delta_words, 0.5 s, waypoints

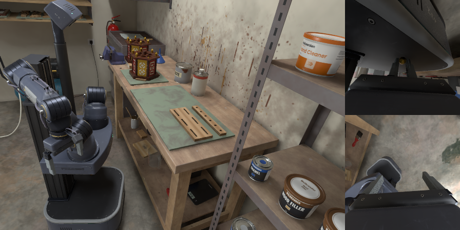R -329 599 613, 0 100 0, -46 0 -89, 110. L -493 1275 1212, 45 71 -54, 76 1 65, 19. Base. Camera 1546, 5 51 86, 100 -10 0

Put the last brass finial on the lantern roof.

R right 0 tipaway 0 L up 15 tipaway 0 close 19 B500500500
